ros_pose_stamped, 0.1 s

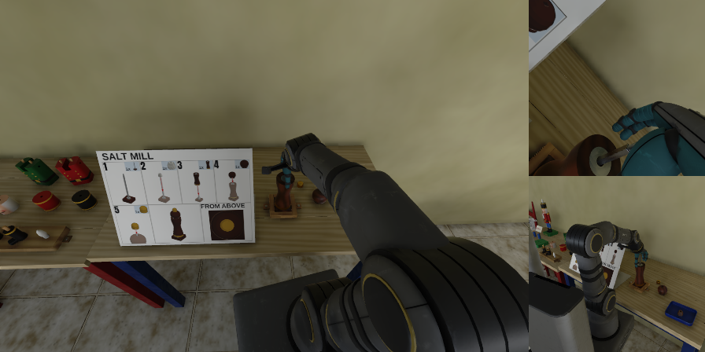R 426 -26 969, 1 -1 -100, 98 -21 1, 70, tips 13 -2 104, 20 81 105, 6 80 105. Base. Camera 16 141 1446, 65 -16 -74, -23 -97 0
pose: {position: {x: 0.4260, y: -0.0256, z: 0.9690}, orientation: {x: 0.778, y: 0.628, z: -0.001, w: 0.006}}
gripper: {position: 0.0703}
thumb: {thumb_x: 0.0128, thumb_y: -0.0024, thumb_z: 0.1045}
index: {index_x: 0.0203, index_y: 0.0807, index_z: 0.1055}
middle: {middle_x: 0.0057, middle_y: 0.0804, middle_z: 0.1052}
base: {forward: 0.0000, left: 0.0000, turn_left: 0.000}

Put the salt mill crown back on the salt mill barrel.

pose: {position: {x: 0.4258, y: -0.0543, z: 0.9831}, orientation: {x: 0.772, y: 0.635, z: 0.000, w: 0.007}}
gripper: {position: 0.0706}
thumb: {thumb_x: 0.0128, thumb_y: -0.0026, thumb_z: 0.1045}
index: {index_x: 0.0203, index_y: 0.0803, index_z: 0.1055}
middle: {middle_x: 0.0057, middle_y: 0.0803, middle_z: 0.1051}
base: {forward: 0.0001, left: -0.0002, turn_left: 0.000}
